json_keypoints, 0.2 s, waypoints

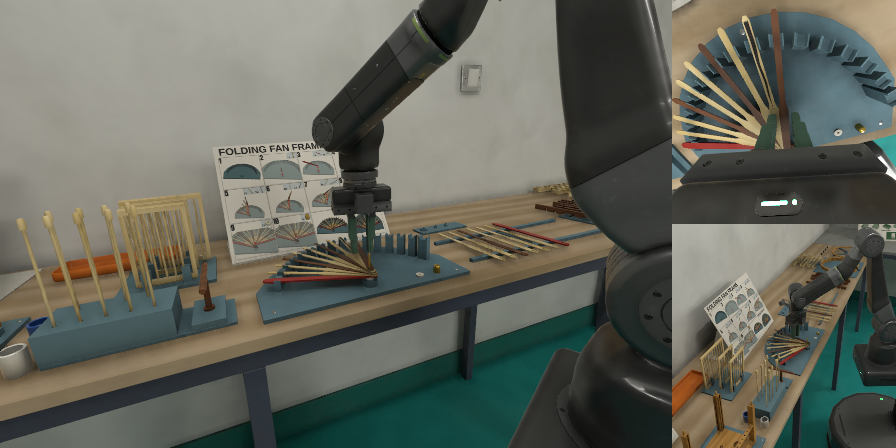R 493 -23 51, 0 0 -100, -61 -79 0, 21. Base. Camera 97 425 266, 70 -67 -27, -70 -71 -6
{"arm": {"points": [492.9, -22.5, 170.6, 505.9, -6.4, 50.6, 480.6, -38.9, 50.6]}, "base": [0.0, 0.0, 0.000]}

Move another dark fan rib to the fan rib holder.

{"arm": {"points": [492.1, -22.3, 165.7, 505.2, -6.3, 45.7, 479.9, -38.8, 45.7]}}
